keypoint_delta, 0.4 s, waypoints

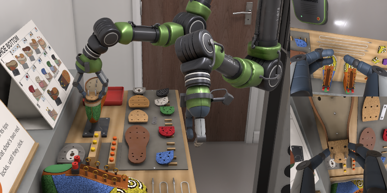R -196 549 1243, 2 100 3, 100 -2 -2, 40, tips 0 -28 144, 12 29 146, -12 30 146. L 119 497 819, 0 100 0, 4 0 -100, 22, tips 0 20 130, 12 -19 131, -12 -19 131. Base. Camera 710, -1 41 91, 100 1 0

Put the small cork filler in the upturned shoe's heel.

R500500500495500499504500499t500498500i500503500m500502500 L500500500500500495500500504t500501500i500499500m500499500
